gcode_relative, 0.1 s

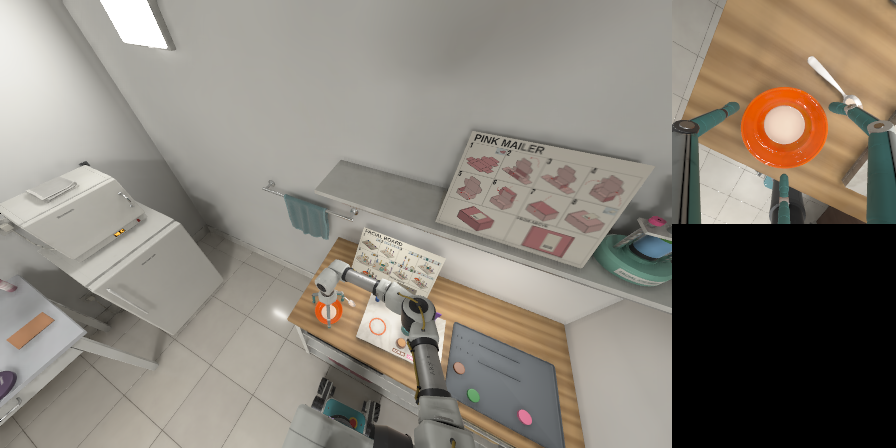R 441 220 48, 0 0 -100, -9 -100 0, 152, tips 0 -82 200, 71 41 199, -71 41 200. Base. Camera 56 27 1164, 62 24 -75, 36 -93 0

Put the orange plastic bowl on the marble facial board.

G91 G1 X0.1 Y0.1 Z-2.1 A0.0 B0.0 C0.0 S152.0
